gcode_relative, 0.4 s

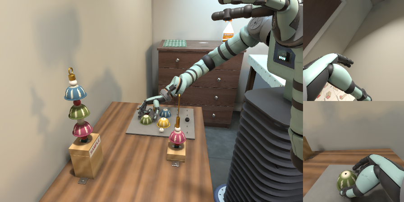R 598 -150 28, 39 67 -63, 87 -50 0, 36, tips 12 6 104, 12 73 105, 6 37 63. L 546 314 475, 94 -35 1, -33 -88 -34, 81, tips 13 10 103, 18 -89 104, 3 -90 105. Base. Camera 690 601 483, -13 -88 -45, -99 16 -1

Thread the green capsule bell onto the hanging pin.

T1 G91 G1 X3.1 Y5.9 Z-6.5 A0.0 B0.0 C0.0 S27.9
T1 M100 (thumb) 0.0 6.2 0.0
T1 M100 (index) 0.0 -5.5 -0.5
